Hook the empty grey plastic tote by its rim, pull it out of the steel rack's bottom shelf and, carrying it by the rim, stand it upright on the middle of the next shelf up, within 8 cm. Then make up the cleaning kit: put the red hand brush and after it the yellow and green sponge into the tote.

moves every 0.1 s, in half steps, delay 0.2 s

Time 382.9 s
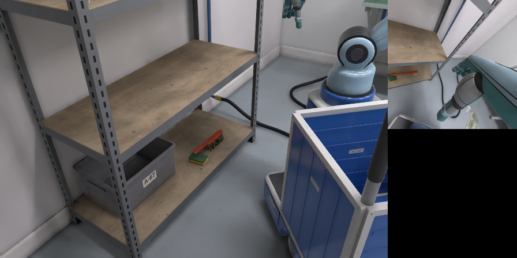C534 R590609600500600500486500599114t518487647i525624648m505625649r485625645l467623622e698526533

hold
R490510499498496502500t500503501i500496501m500496500r500496500l500497501
R474528498496488506500t500507501i500493501m500493500r500493500l500495503
R452554499493480510500t500510501i500490500m500490500r500490500l500493504
R434576498491472515500t500511500i500490500m500489500r500490500l500494503
R420590497489466517500t500510500i500490500m500489500r500489500l501494503
R414596496489464519500t500510500i500490500m500489500r500489500l500495502
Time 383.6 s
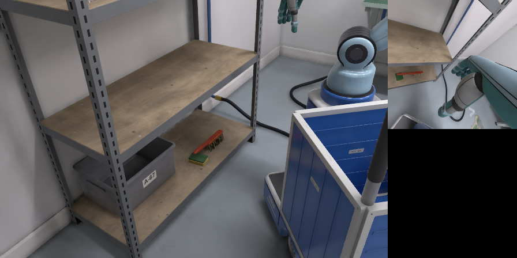C534 R586613599498600498480502598105t518494648i525616650m505618649r485618645l466618625e695525533

R414598496487464521500t500503500i500501500m500499500r500494500l500495502
R416596494487464521500t500512500i500495500m500497500r500495500l500493502
R424588495489468519500t500501500i500498500m500498500r500499500l500501500
R436574494493476516500t500503500m500495500r500497500l500499500
R448562495495482514500i500497500m500496500l500497500
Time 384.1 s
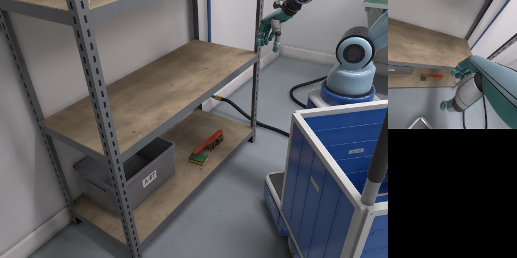C534 R565636598486598484451507587078t518510648i525605650m505606649r485604645l467606630e673518537

R454554493495484512500t501515499i500493500
R447566486495482512500t500500499i500499500
R435584480497478514500t500498500i500500499m500499500
R426598469497478514500i500502500
R426604463499480514500
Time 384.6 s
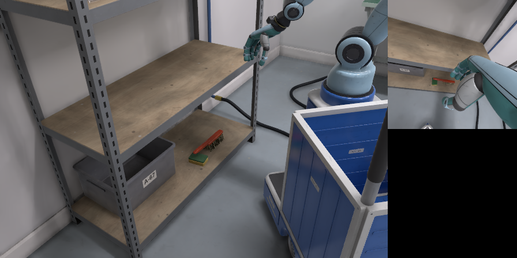C534 R552650595481596478438506578067t518515648i525600649m505601649r485602645l467603630e649512550

R429604455501482512500
R431604451503486512500
R435604446507488511500
R438604440509492509500
R442604434511494509500
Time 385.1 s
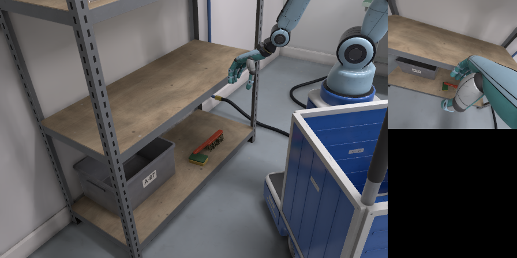C534 R536673586476594475426499568072t518511648i525601649m505601649r485602645l467603630e623523563

R445604428514498507500
R447602428514500507500
R443602428516500505500
R436600432516500505500
R428598435516500505500
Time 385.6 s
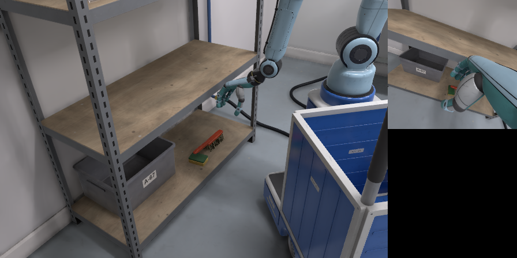C534 R524694573473595482425491565072t518511648i525601649m505601649r485602645l467603630e597540562

R420592443516500507500
R411588448516500505500
R403582455516500505500
R396576463518500505500
R388570472518500505500
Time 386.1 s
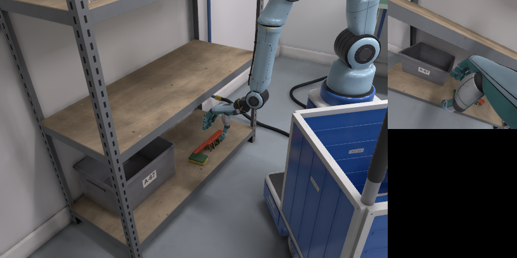C534 R505717560470595495425479563072t518511648i525601649m505601649r485602645l467603630e573561550

R383562480516500505500
R377556488516500505500
R376550494516502505500
R372544499516502505500
R372542501516500503500
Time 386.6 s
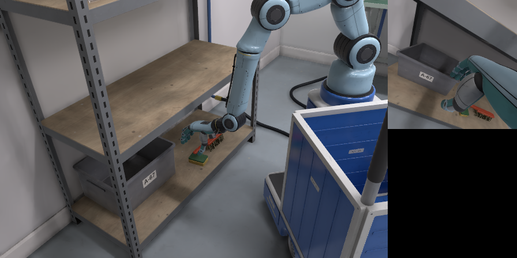C534 R480732555467594508426469560072t518511648i525601649m505601649r485602645l467603630e556582542

R369540503514500503500
R371540503514500505500
R371540503514502505500
R373540504516502505500
R387534504514500503500
